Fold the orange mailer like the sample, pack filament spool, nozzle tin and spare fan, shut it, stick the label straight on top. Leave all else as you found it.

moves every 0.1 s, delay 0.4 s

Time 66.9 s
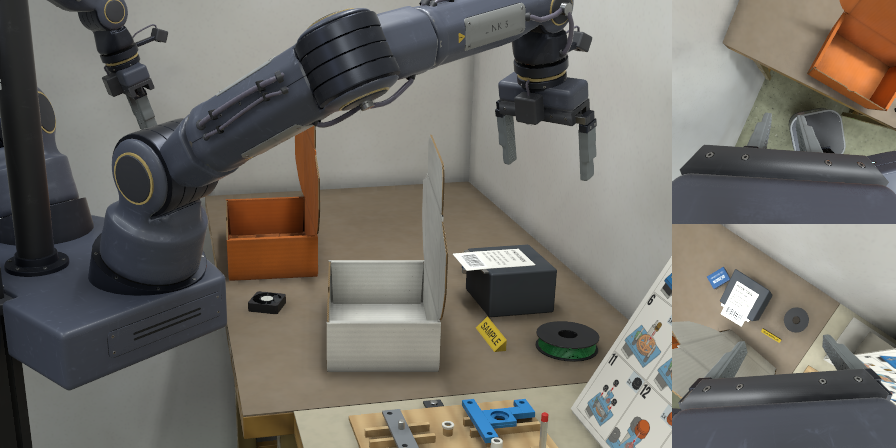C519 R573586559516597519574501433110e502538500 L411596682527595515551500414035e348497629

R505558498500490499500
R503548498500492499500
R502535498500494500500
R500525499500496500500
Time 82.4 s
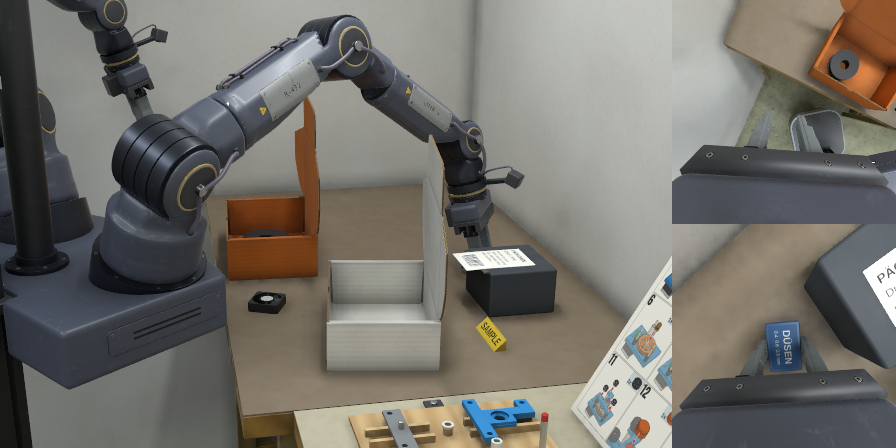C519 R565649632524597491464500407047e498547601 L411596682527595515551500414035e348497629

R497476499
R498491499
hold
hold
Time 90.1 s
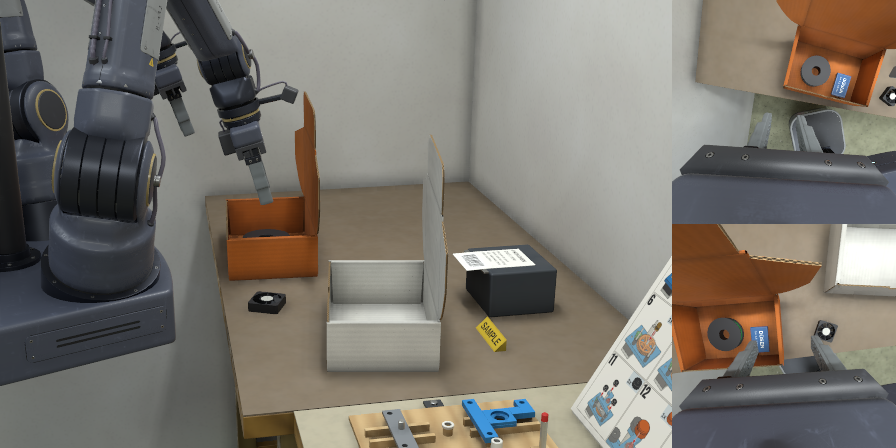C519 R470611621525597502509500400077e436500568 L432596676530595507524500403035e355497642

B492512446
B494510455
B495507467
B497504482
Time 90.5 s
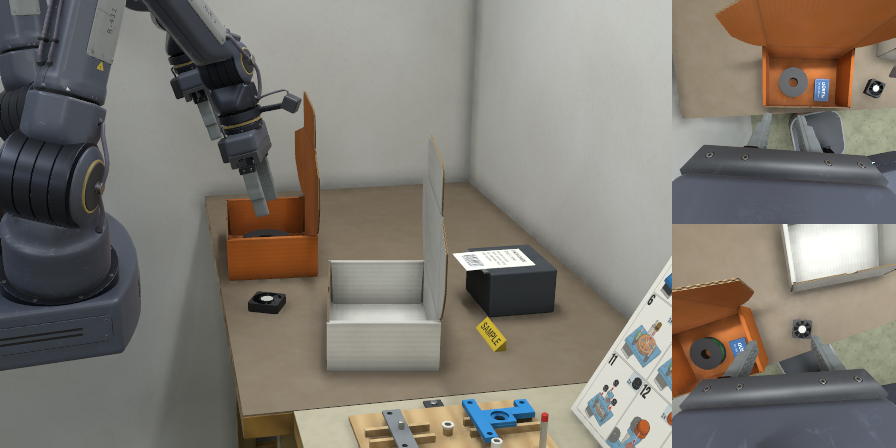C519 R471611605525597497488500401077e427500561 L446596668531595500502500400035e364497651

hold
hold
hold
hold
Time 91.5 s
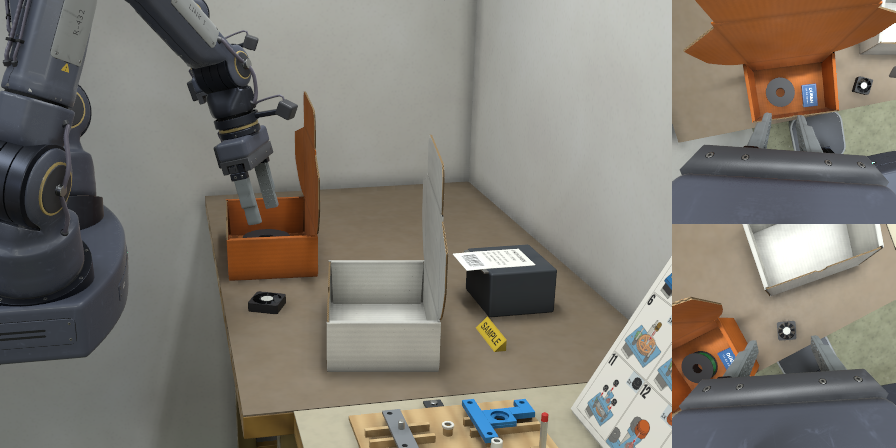C519 R471611597525597493475500403077e420500558 L454596662530595497490500401035e371497656

R499526499e501523503 L499526499e503522503
R499523499e501522501 L499523499e501522501
R499521499e500522500 L499521499e500522500
R499519499e500521499 L499519498e499521499
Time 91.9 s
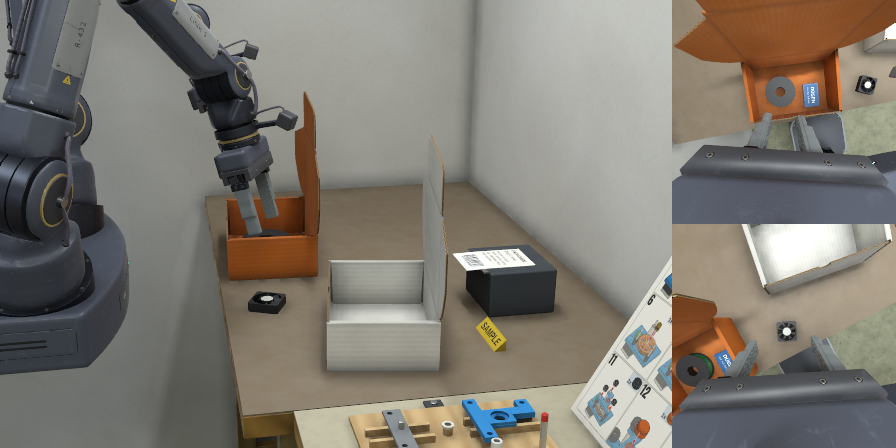C519 R471617597525597493475500403077e420505558 L454602662531595497490500401035e371502656

R499520499e500521500 L499520498e500521500
R500521499e500521500 L499521499e500521500
R500520499e500521500 L499520499e500521500
R499518499e499520498 L499518499e498521498
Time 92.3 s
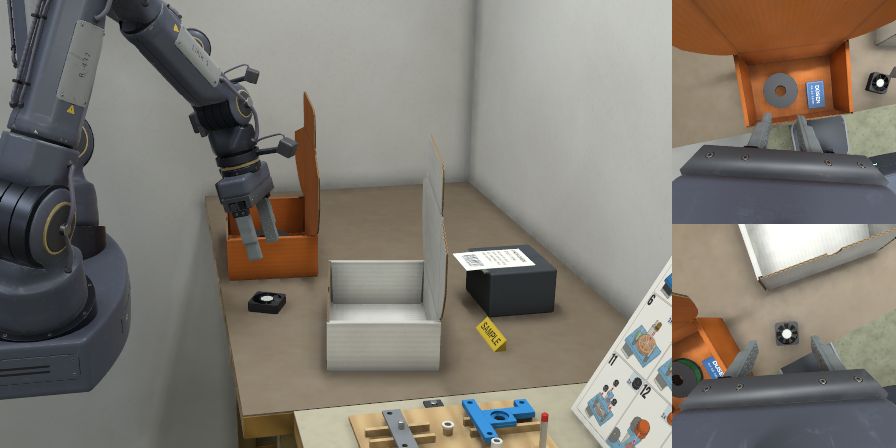C519 R471627597525597493475500403077e420515559 L454612662531595497490500401035e372511657

R499512499e498517495 L499511499e496519496
Le497511497
L499500499
hold
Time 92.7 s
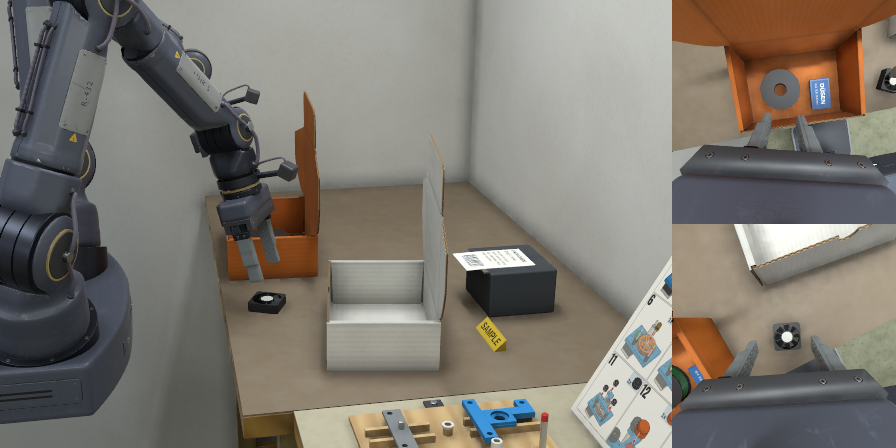C519 R471636597525597493475500403077e420524559 L454622662530595497490500401035e372521657

R499501499
hold
R499501499 L499499501500500500540
R499504498 L500498514500498500540
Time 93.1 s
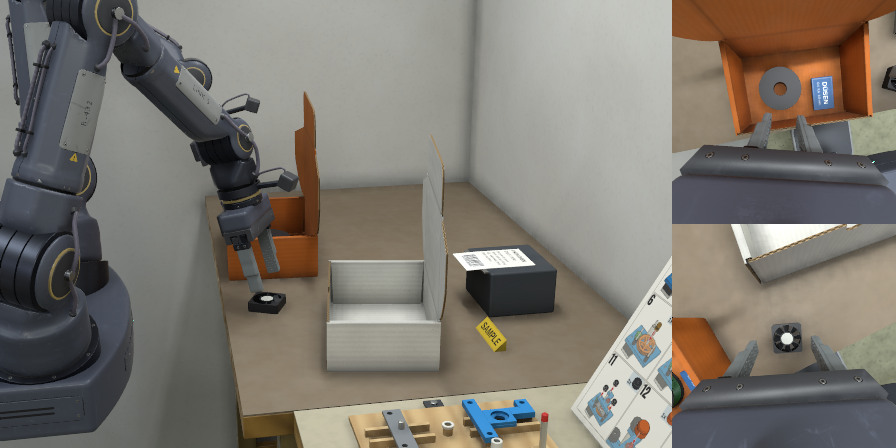C519 R471639597525597493476500403077e420528557 L454624662531595497490500401035e371525656

R499509496 L500497531500495501540
R500515496500501500500 L500495548500493502540
R500518496 L501494560500492502540
R499516497 L501494566501491502540
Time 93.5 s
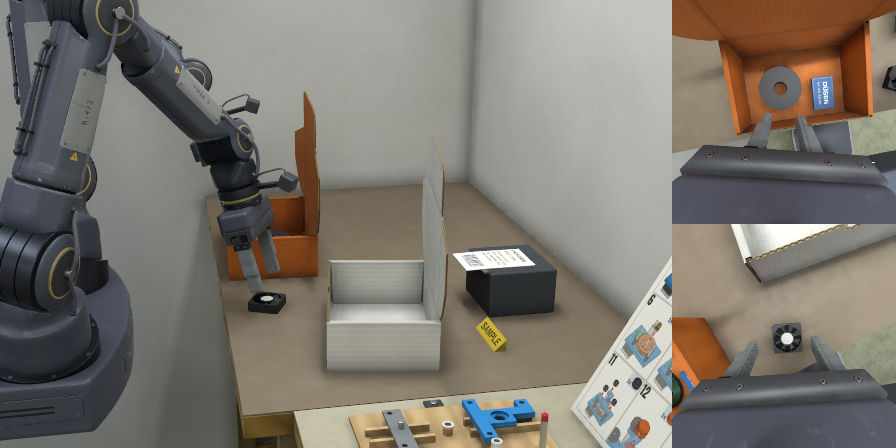C519 R471640597525597493475500403077e420528558 L453625662530595497490500401035e371525656

R499511498501500499471 L500494564501491502532
R499505499 L500494551501492502500
L500496535501494501500
R499494499 L500497517
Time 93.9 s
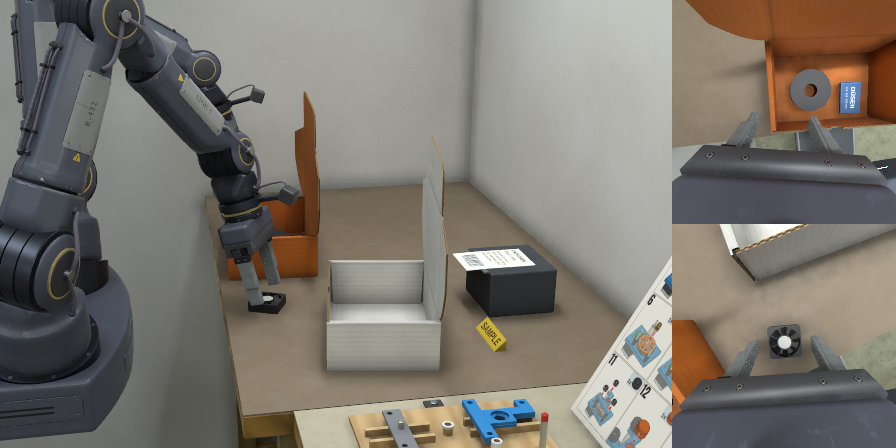C519 R471646595524597493475499403077e422530561 L454623681529596499499499400078e374526659

R499486499
R497475499 L499499499500500500500
R496468499
R497477499500500500497
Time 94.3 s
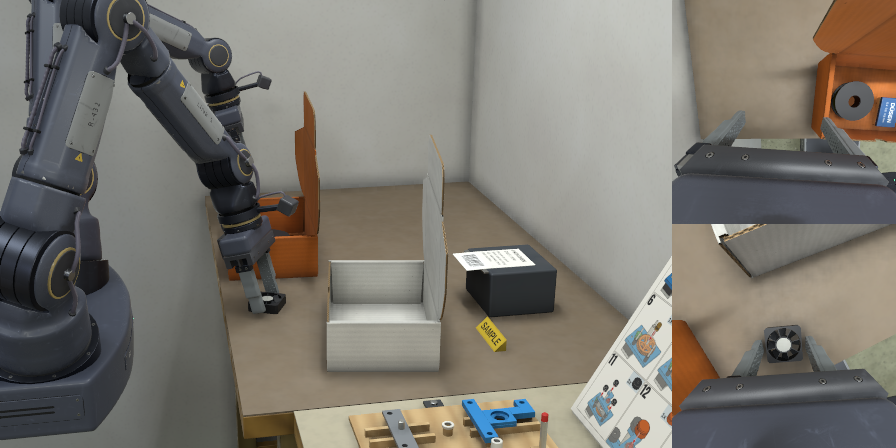C519 R471649595525597494475500403054e422531563 L454621703526597502510500401110e379529666

hold
hold
R499500499
hold
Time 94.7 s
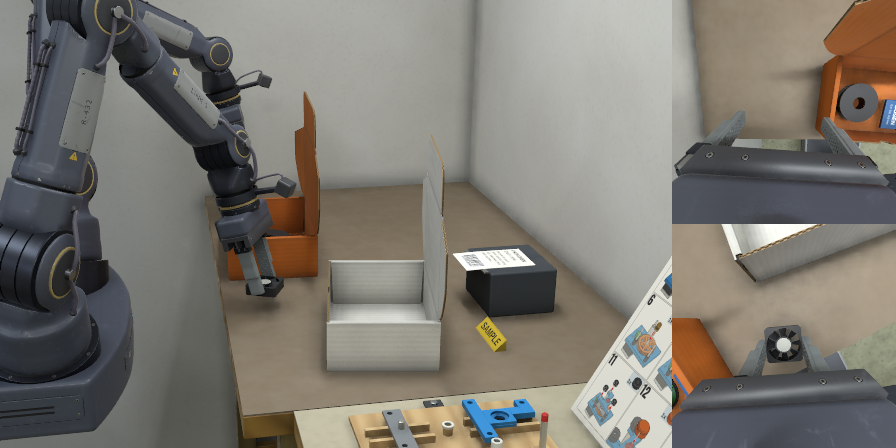C519 R470640595525597494475501403050e419528556 L454621705526597502511500401110e380529666

hold
hold
hold
hold
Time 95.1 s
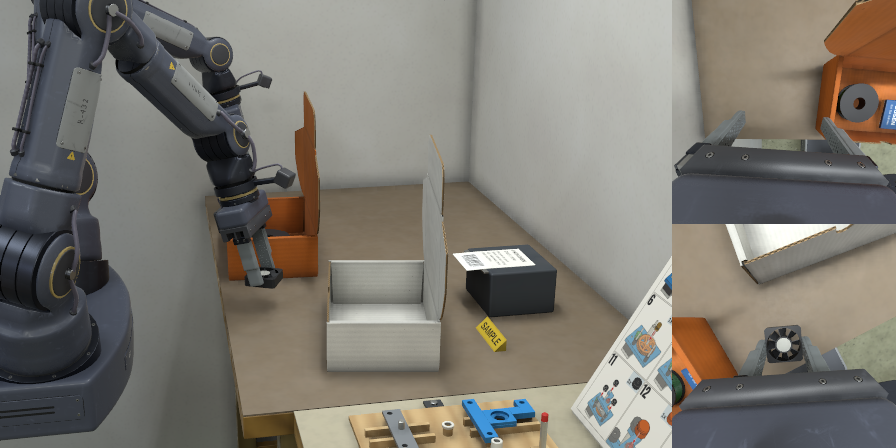C519 R470638595525597494475500403050e418527555 L454621705526597502511500401110e380529666

hold
L499498498
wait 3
R500491511500498500496
R501481524500496500500
R501472538500494500500
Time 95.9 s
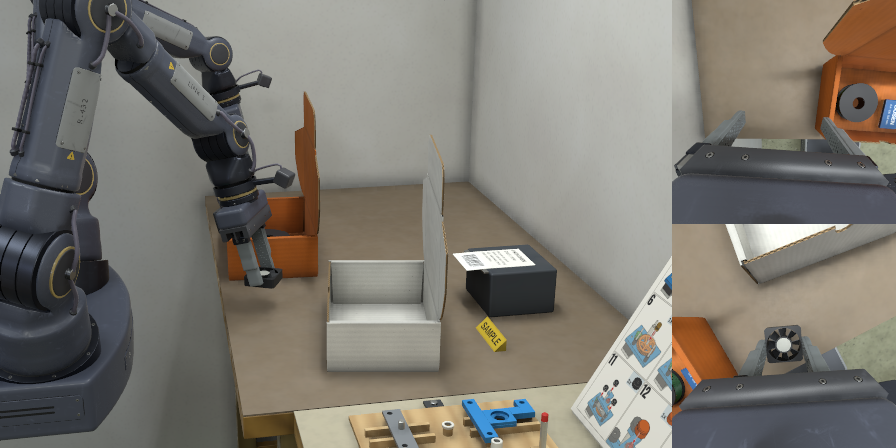C519 R470638595525597494475500403050e418527555 L454621704526597503511500401110e379529666

R502469548500491500500
R504474556500489500500
R508483558500487500500
R514495558501485500500
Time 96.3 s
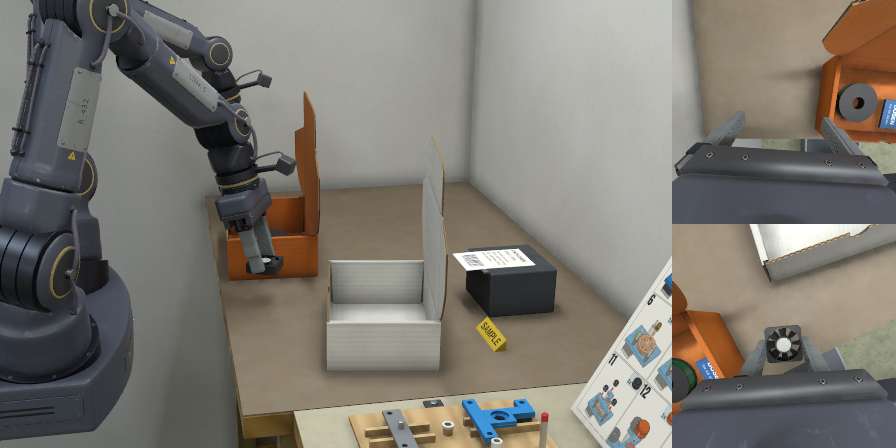C519 R470633602525597494478500402049e418527556 L454621704526597503511500401110e379529666

R519506555501485500500
R518526541501488499500
R515543524501493499500
R509549510
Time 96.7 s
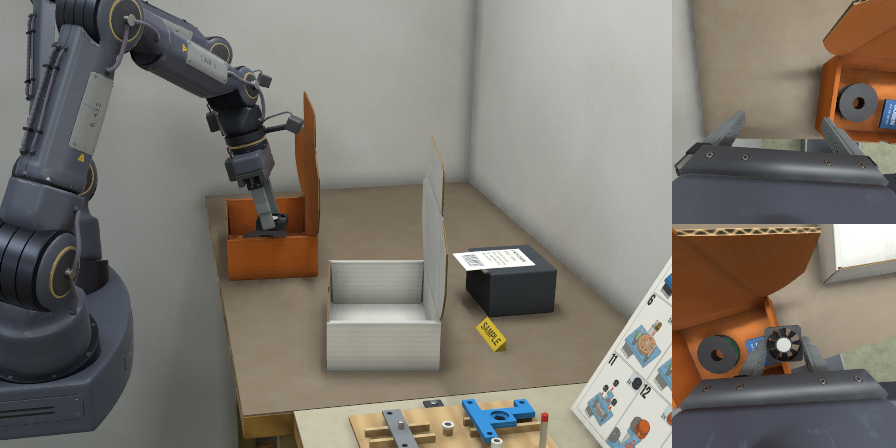C519 R473623626525597498495499400049e420531565 L454621705526597503511500401110e379529666

R504544501501499500500
R501531498
R500519498500500500511
R499507499
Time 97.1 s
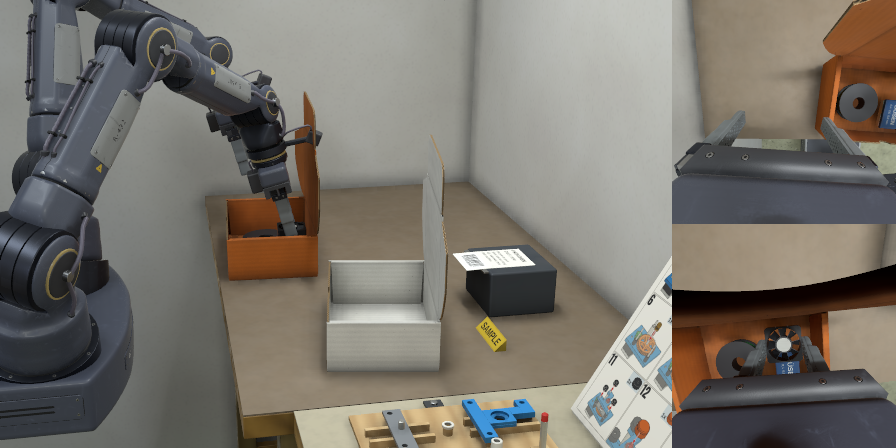C519 R480636642525597502510500401049e429543579 L454621705526597503511500401110e379529666

hold
hold
hold
hold
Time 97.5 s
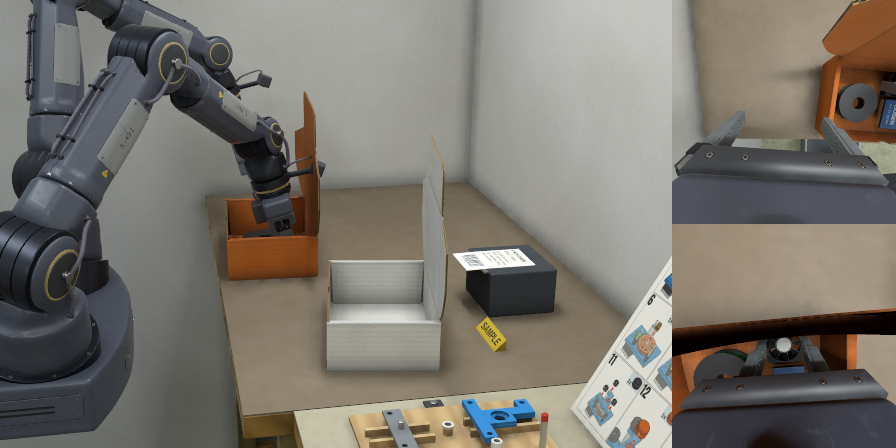C519 R480648642525597502510500401050e431548584 L454621704526597503511500401110e379529666

hold
hold
hold
hold
hold
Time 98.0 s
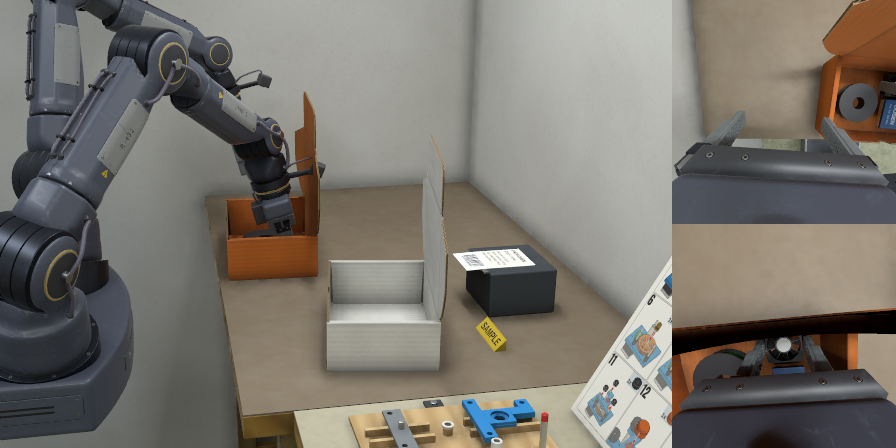C519 R480648642525597503510500401060e432549584 L454621704526597502511500401110e379529666

hold
R500498498
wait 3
R498486499 L507500508496500504500
R496471499 L516501518492501509500
R496458500 L526502525488502512500
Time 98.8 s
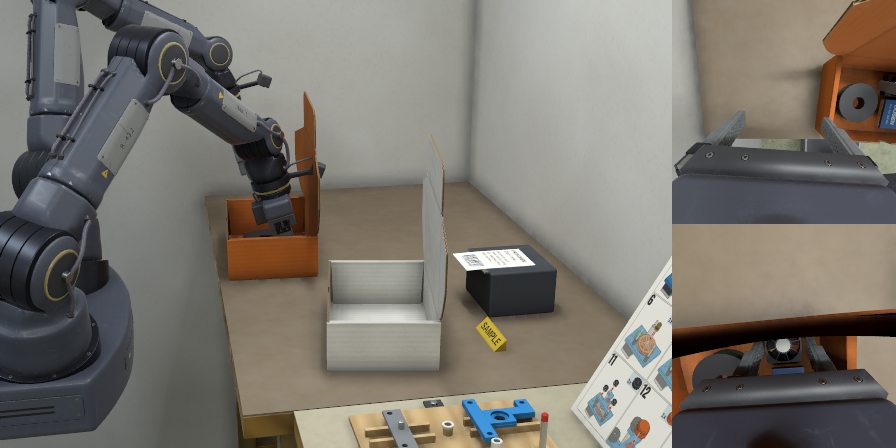C519 R481648642525597502510500401060e431548584 L454621704526597503511500401110e379529666

R495452499500500500475 L531502527487502514500
R490456492 L536502522489501513500e554546539
R482467483 L540501514492500511500
R475476475 L542500505495500510500
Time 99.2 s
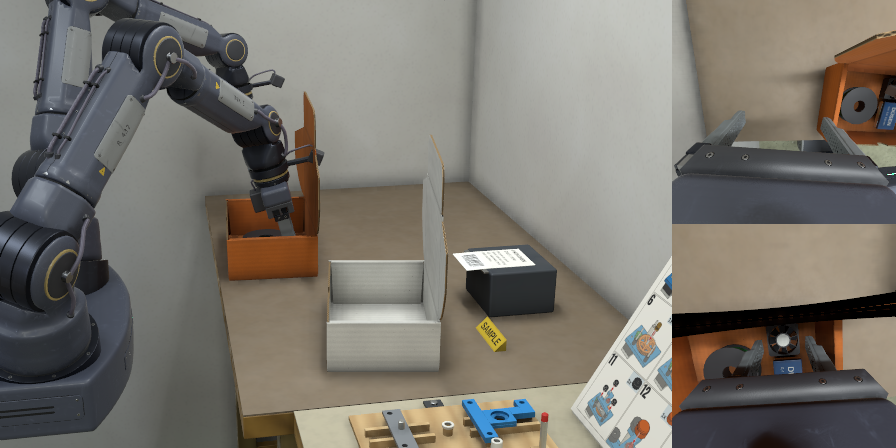C519 R480640642525597503510500401060e430546582 L459621710517598494510493401110e385532672

R468489466 L543500492496500510500
R465506463 L539500480497500509500
R476531474 L522500474498499505500
R488547487 L507499475
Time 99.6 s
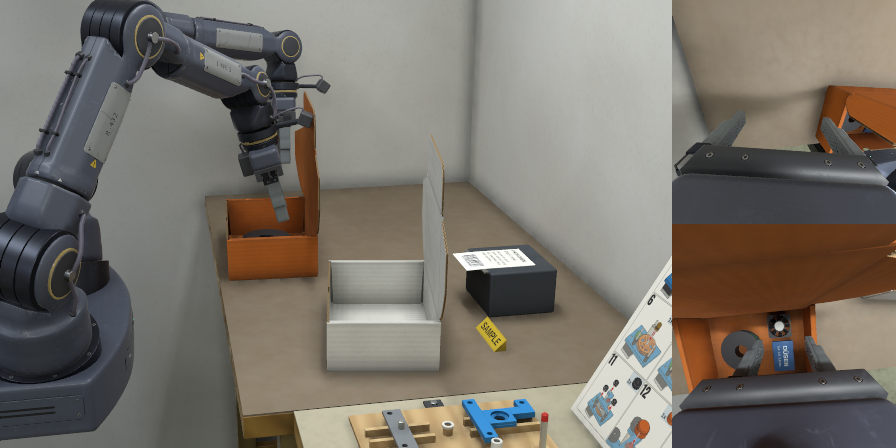C519 R474624638526597503510500401052e425538574 L475622718499598479511479403110e407550688

R496544496 L499498486500500499500
R498531498500500500473
R500515499 L499499498
hold
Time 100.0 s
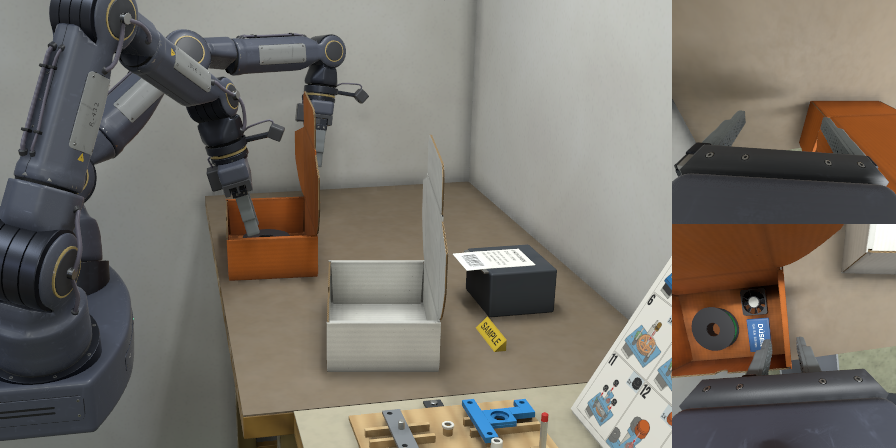C519 R463631625526597503510500401035e418530564 L488623710489596474514476404110e427564687

hold
hold
hold
R499499499
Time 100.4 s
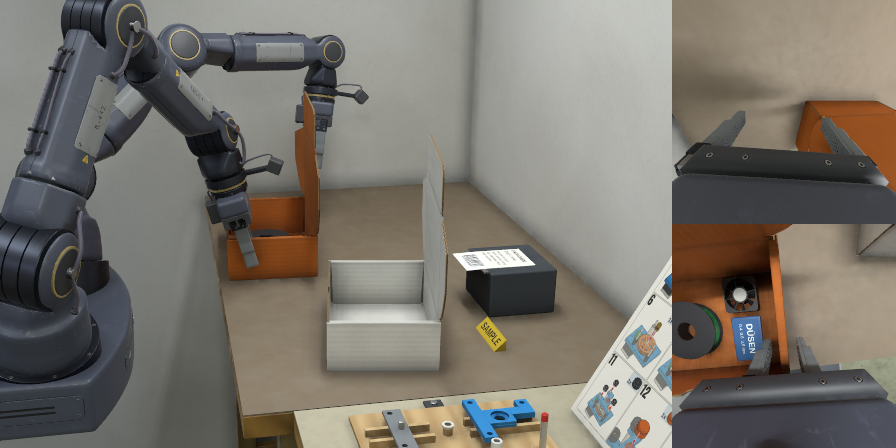C519 R463642625526597502510500401035e420534571 L488623708489596474514476404110e425561686

hold
R499499499500500500497
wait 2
R499501499 L486499498501500499500
R499503499 L473499497500500497500
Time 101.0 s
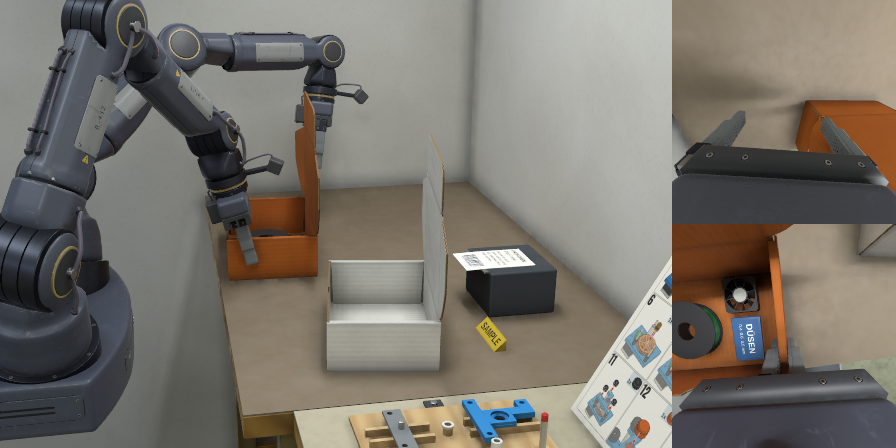C519 R463642625525597503510500401009e420534571 L488623708489596474514476404110e425561686

R499504499 L468499494499500490500
L472501489498500482500
L479500478500500476500
L486498468502501473500
L498495466506500472500
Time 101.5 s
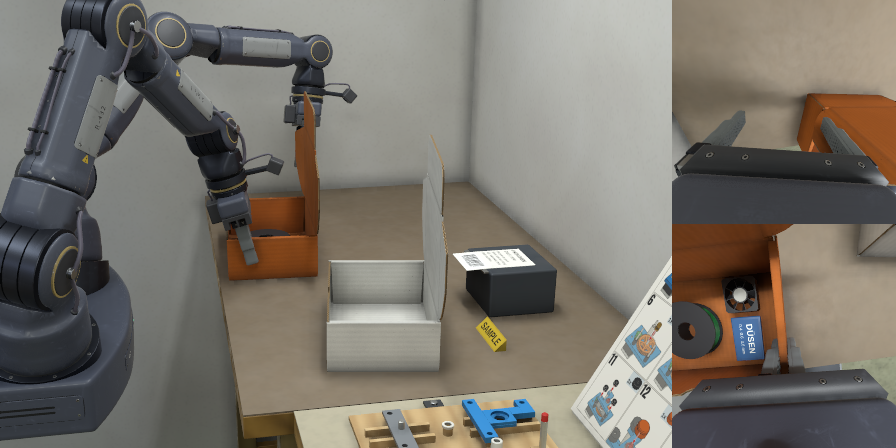C519 R463642625525597503511500401009e420534571 L481623708493596474513475404110e419556686

L507494471509498474500
L514494474508499479500
L519495478506499484500
L523497484503500490500
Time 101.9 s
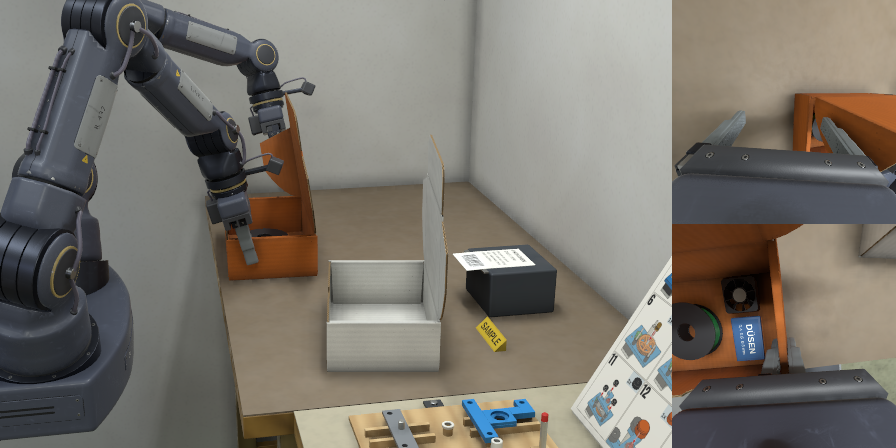C519 R463642625525597503512500401009e420534571 L474623699527593477504475403110e395540682

L523498489501500495500
L516499493
R499503499500499500526 L504499497
R499501499 L485498505500500501500
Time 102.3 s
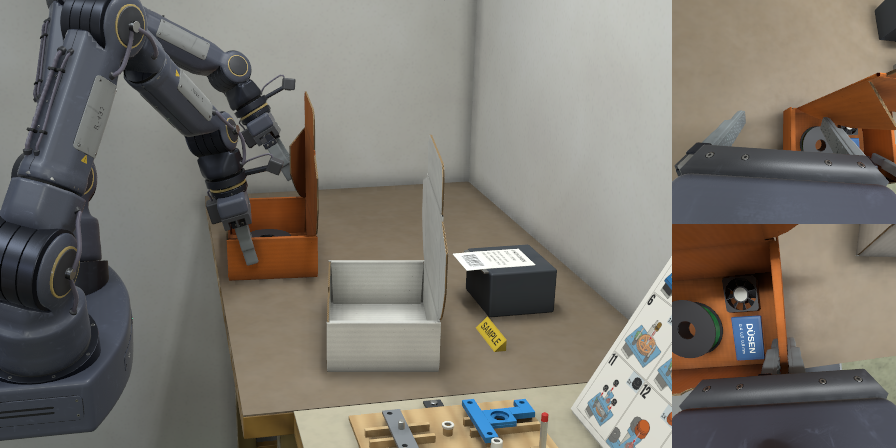C519 R463642625526597503510500401009e420534571 L480621690553584489502485401110e385533674

R499499499 L471499511499500504500
L472500518498501507500
L483501523496502510500
L495502529494502514500
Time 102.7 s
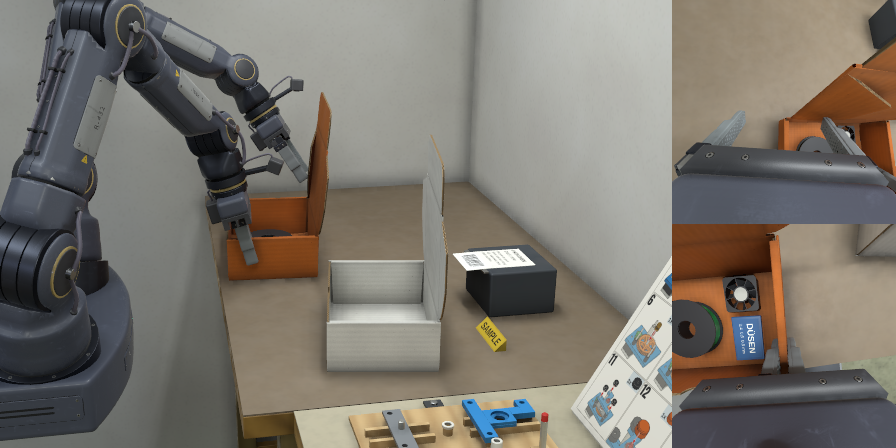C519 R463642625526597502510500400009e420534571 L484621688555583488501485401110e387534675

L502503530494502516500
L503502518497501511500
R499499499
L499498499
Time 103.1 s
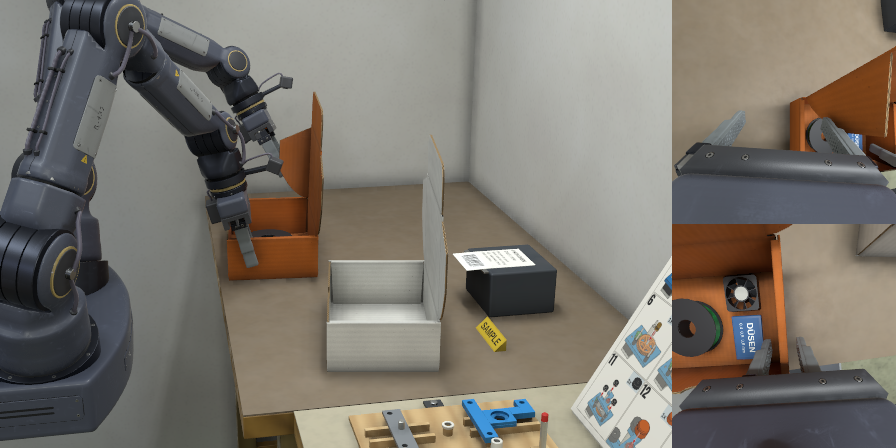C519 R463642625526597502510500401035e420534571 L475622697544588484501481402110e385534674

L499499499500500500500
hold
hold
R497486499 L491498490503499501460
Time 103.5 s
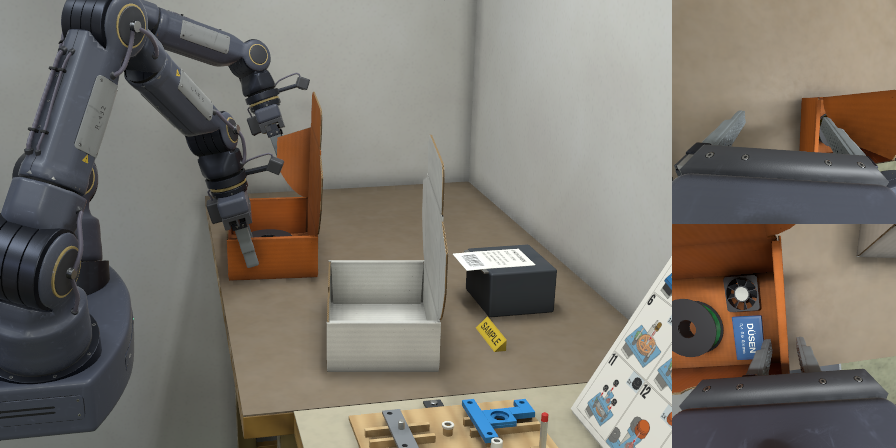C519 R463642625526597503511500401035e420534571 L476622703533592479503477403110e392539681

R496471498500500500540 L482497479506498502460
R496456493501500501540 L472496468510497503460
R499453486502500502540 L467498462511497503460
R510467471504499505540 L466504461511497504460
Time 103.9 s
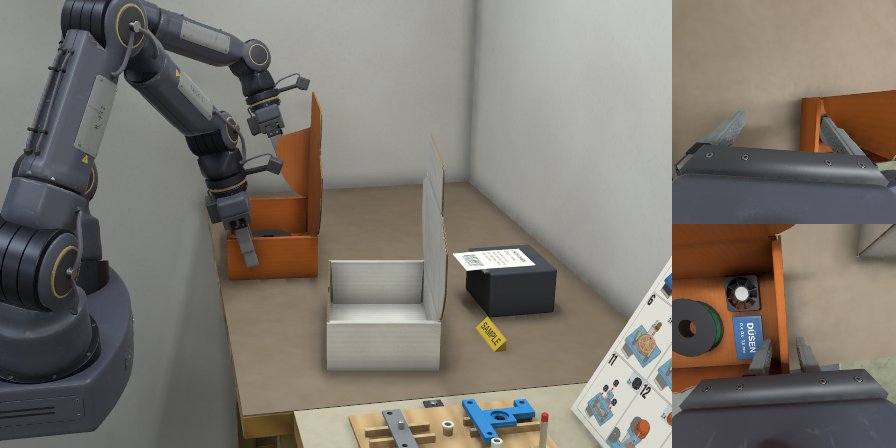C519 R463642625525597502511500401035e420534571 L476623703532592479503477403110e392539681

R520486458506499508540 L468512465511497504462
R526496450506499510540 L480529476507498502500
R526498450506499510535 L491543490503499501500
R531498454506499511500 L497543498
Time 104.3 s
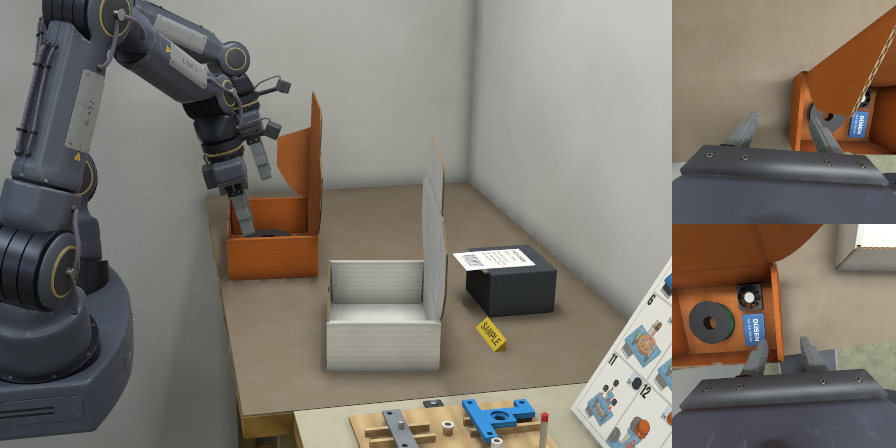C519 R462624622524597505511502401054e417529560 L464622690529596494508491401069e384531670

R536499462506499512500 L499529499500500500473
R544500477505500513500 L499515499
R550501494504500513500
R545502513503500511500
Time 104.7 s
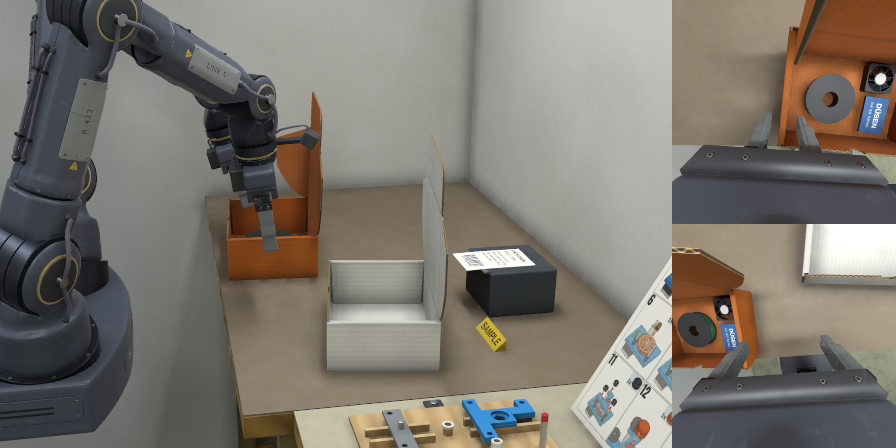C519 R474622601509599514511513401110e425526541 L457636682526597503511500401035e381529666

R534502524503500509500
R516501529502500505500
R502500526
R496498516
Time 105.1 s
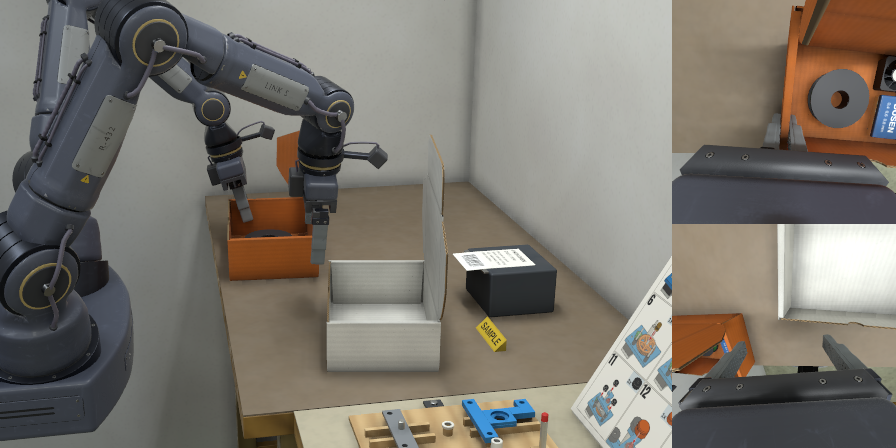C519 R493622595490597521509522403110e439532537 L457642682526596503510500401009e385531670

hold
hold
hold
R487500497 L500502499
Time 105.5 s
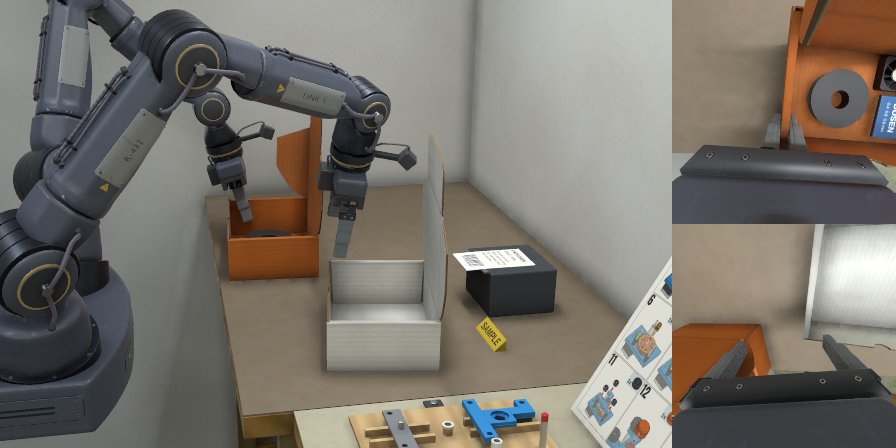C519 R499623606484596523507524403110e449541546 L457642682526596503510500401009e385531670

R474500496501500497500 L500504499
R469500499503501490500 L500505499
R471501505505501483500
R475501516504500477500
R479499527502499474500
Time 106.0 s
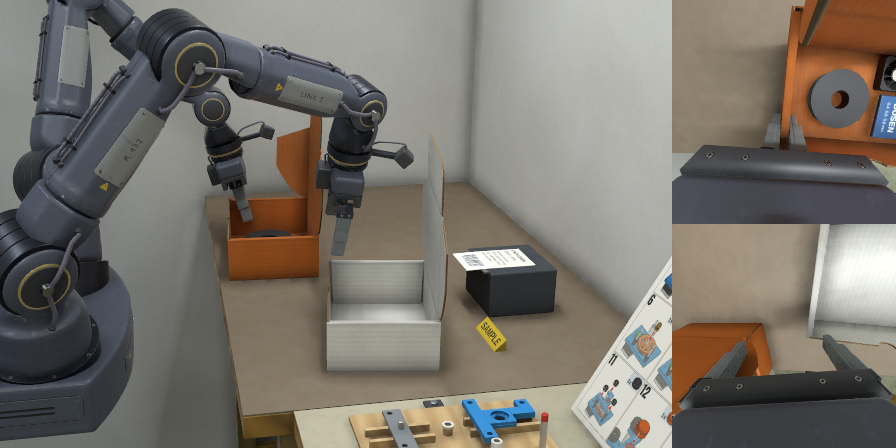C519 R497623606484596523507524403110e448540546 L457642682526596503510500401009e385531670

R489496532499499471500
R499494530497501472500
R507494530497501477500
R513495527497501482500
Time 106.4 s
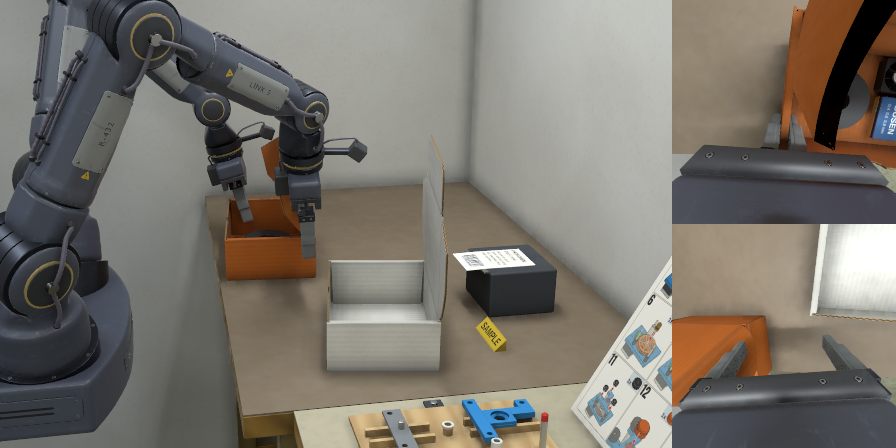C519 R486623607507596528511527404110e434530541 L457642682526596503510501400010e386531670

R519497520498500489500
R520498513500500495500
R515499507
R503499501
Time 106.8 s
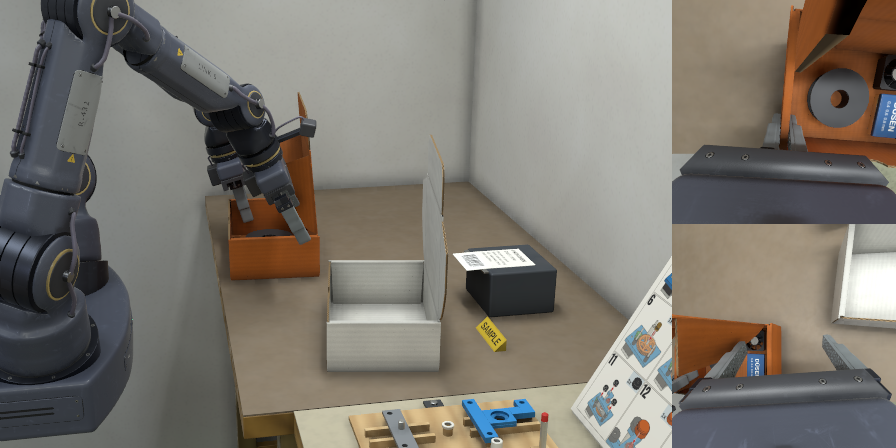C519 R484622619542587524518518403110e418527555 L457642682526596503510501401010e386531670

R485499491500500501500
R473499482500500503500
R477501475501499507500
R489502472502498511500
